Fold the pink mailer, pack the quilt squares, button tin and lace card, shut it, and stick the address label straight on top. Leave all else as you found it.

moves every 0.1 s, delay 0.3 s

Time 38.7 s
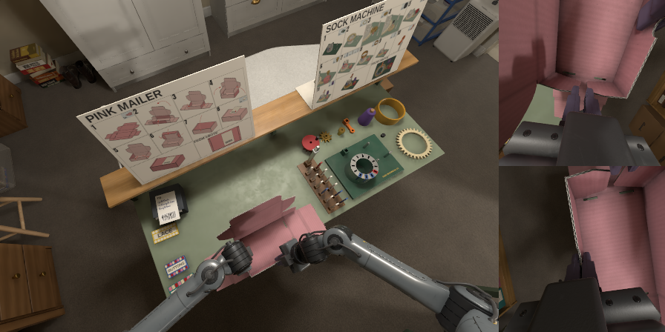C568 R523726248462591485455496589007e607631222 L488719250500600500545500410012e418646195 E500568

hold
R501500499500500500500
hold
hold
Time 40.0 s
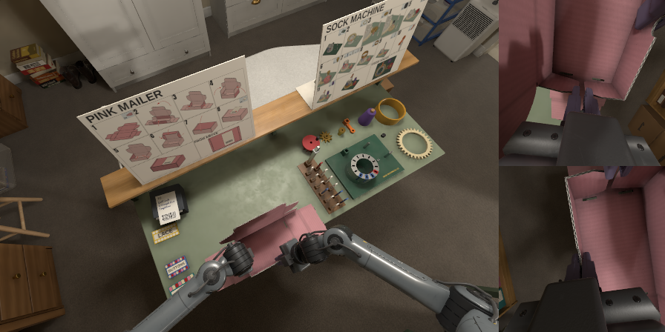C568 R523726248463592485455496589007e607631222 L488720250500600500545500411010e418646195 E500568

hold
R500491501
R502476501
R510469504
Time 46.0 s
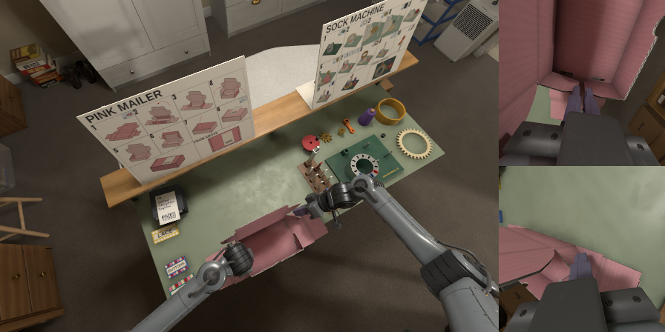C568 R542723290444582492560547565000e602628239 L488720250500600500545500411010e418646195 E500568

R481506484512513482500
R479506488511512485500
R477505493510511490500
R480504497508509494500
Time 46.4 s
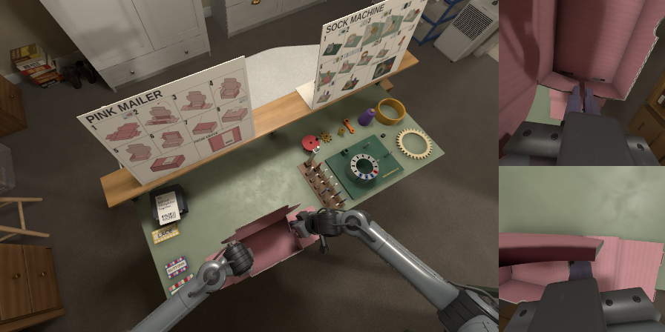C568 R536725280467593514580519557000e608631220 L488720250500600500545500411010e418646195 E500568

R482504501506506498500
R485503504504503500500
R488502505503501500500
R492501505
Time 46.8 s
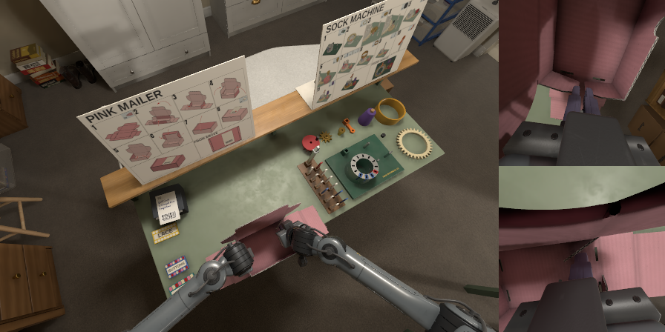C568 R527727278483594530589501545000e602635213 L488720250500600500545500411010e418646196 E500568

R496500503
R502496498498499500500
R509490492496500499516
R517483487493500496500
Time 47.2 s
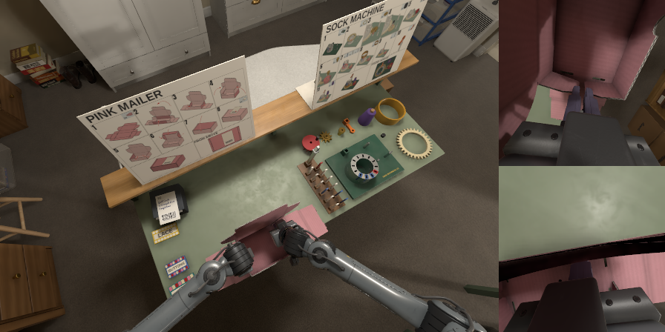C568 R523728280484593534590500543000e598638214 L488720250500600500545500411010e418646196 E500568

R521477487489500495540
R521477491488500494540e485510485
R519480495487500493537e462521480
R518488497486500493500e438527484 L501506498
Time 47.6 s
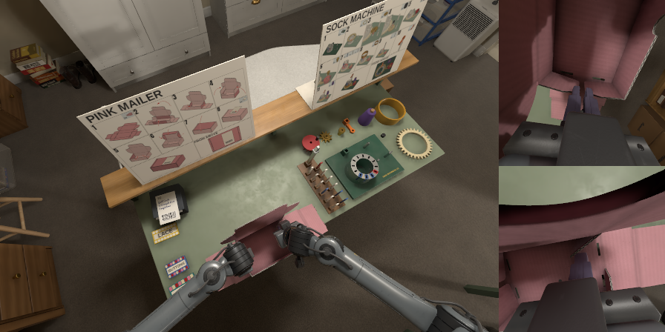C568 R527722276487596526590500544000e600637212 L488720250500600500545500411010e418646196 E500568

R517498499486500492500e422525494 L502506499
R510510498489500494500e452514504 L504506500
R502521497e501500509 L505506501
R503526499 L507505501
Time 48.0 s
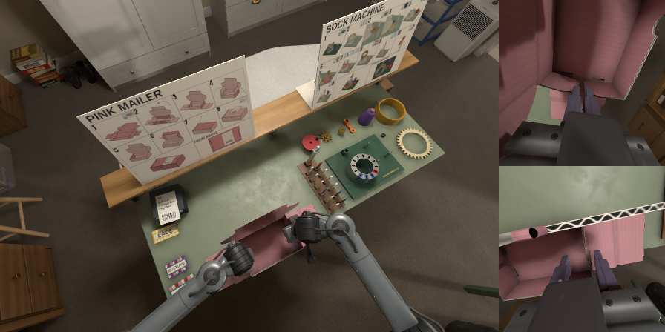C568 R536714274497600507590500544041e586644205 L488720250500600500545500411010e418646196 E500568

R502527499 L505505501
R499523500 L502506499
R500517499500500501460
R501509500500500501460
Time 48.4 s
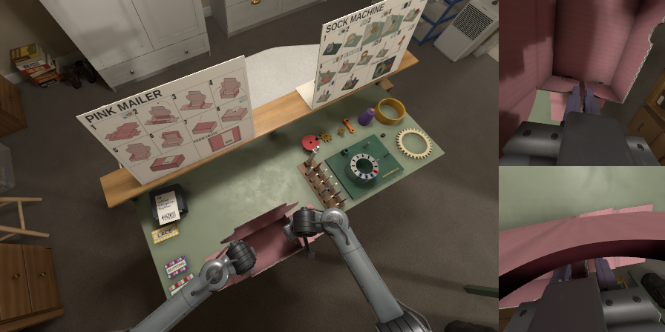C568 R537725274501600500590500544041e582645209 L491720251500600500545500411010e420647197 E500568

R501503499500500500460
hold
hold
R501500499500500500465
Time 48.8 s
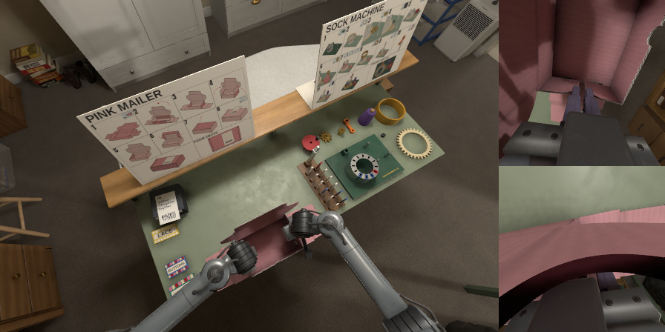C568 R537730274500600500590500544041e584644211 L491720251500600500545500411010e420647197 E500568

hold
hold
hold
hold
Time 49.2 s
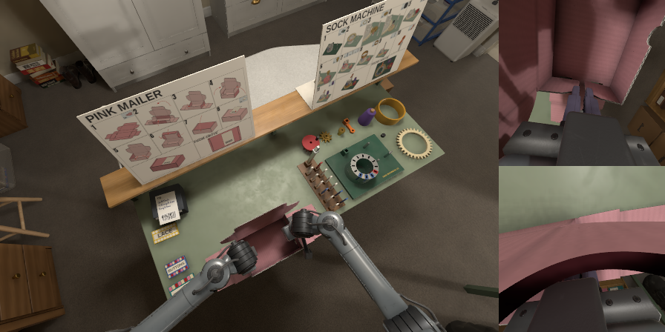C568 R537730274500600500590500544007e584644211 L491720251501600500545500411010e420647197 E500568

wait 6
L498493496500499500503
L497482494500497498503
L493481491501490491496
L487487488503483485494
L482491485504478482500
